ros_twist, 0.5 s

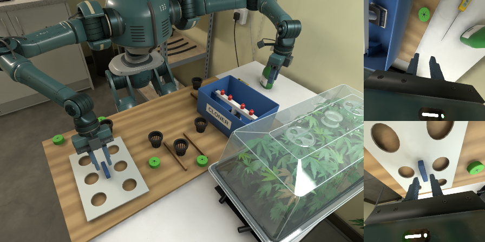R 495 -379 72, 35 0 -94, 2 100 1, 28. L 517 359 164, -2 1 -100, -28 96 2, 28. Base. Camera 1003 -400 681, -61 39 -68, 53 85 1

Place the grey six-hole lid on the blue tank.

right_twist: {linear: {x: 0.000, y: 0.000, z: -0.047}, angular: {x: 0.00, y: 0.00, z: 0.00}}
right_gripper: {position: 0.028}
left_twist: {linear: {x: 0.000, y: 0.000, z: 0.000}, angular: {x: 0.00, y: 0.00, z: 0.00}}
left_gripper: {position: 0.028}
cmd_vel: {linear: {x: 0.000, y: 0.000}, angular: {z: 0.000}}
